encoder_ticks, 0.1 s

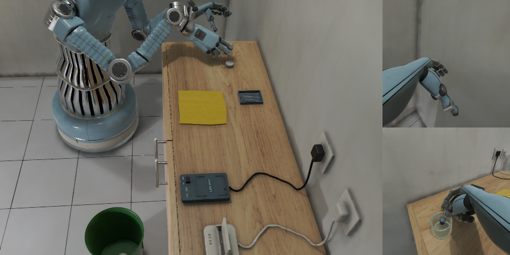R joints 88 13 -43 100 16 -83 96, 651 234 776, 1 65 -76, 100 -2 -1, 32, tips 16 65 127, 26 113 127, 7 114 128, -9 63 71, -21 60 63. L joints 15 15 27 144 -33 -88 91, 466 491 701, 74 20 -64, 14 -98 -13, 108, tips 16 -23 126, 25 -155 127, 7 -155 127, -11 -156 122, -28 -156 103. Torso joints 98. Camera 1347 -856 1729, -40 53 -75, 76 64 4
3045,2201,1554,3182,2228,1104,3135,32,16,65,127,26,113,127,7,114,128,-9,63,71,-21,60,63,2218,2218,2351,3684,1672,1048,3082,108,16,-23,126,25,-155,127,7,-155,127,-11,-156,122,-28,-156,103,98

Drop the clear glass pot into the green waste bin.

3048,2203,1551,3180,2231,1105,3138,30,16,67,127,26,110,127,7,111,127,-9,63,70,-21,61,62,2218,2218,2351,3684,1671,1049,3082,108,16,-23,126,25,-155,127,7,-155,127,-11,-156,122,-28,-156,103,98
